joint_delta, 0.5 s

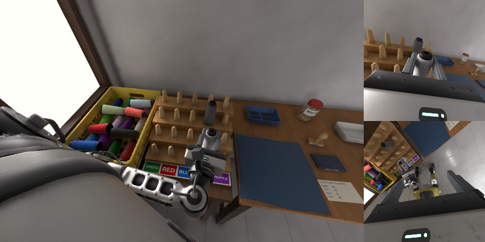R joints 151 14 -121 75 -32 99 -132, 396 -73 571, 0 0 -100, 0 -100 0, 110. L joints 10 27 -70 118 -71 -88 84, 394 121 206, 97 26 0, 26 -97 0, 38. Torso joints 473. Base. Head 34 48. Camera 105 44 584, 56 37 -74, 56 -83 0

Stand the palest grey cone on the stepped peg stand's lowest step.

L482490492408473520586490 B500500500 E500500
